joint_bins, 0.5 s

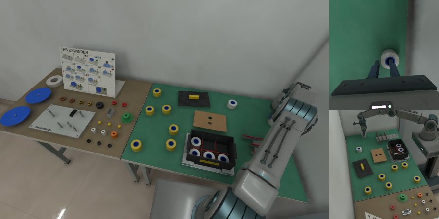R joints 33 74 -3 40 3 66 -32, 649 -398 850, 0 0 -100, -6 -100 0, 27. Torso joints 563. Base. Camera 0 163 1570, 64 11 -76, 17 -99 0

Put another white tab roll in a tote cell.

128 131 128 125 128 128 128 55 128 128 128 128
